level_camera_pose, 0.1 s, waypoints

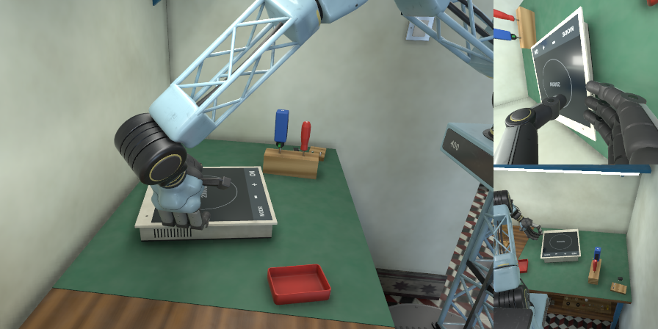R -102 411 659, 12 74 66, -11 67 -73, 32, tips 0 -29 176, 30 26 178, 0 26 178, -30 27 178. Base. Camera 557, 2 43 90, 100 -4 0
R474603415512574566489567427032t500500500i500500500m500500500r500500500 B500500500

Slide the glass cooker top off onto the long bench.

R460605413496571571505571430032
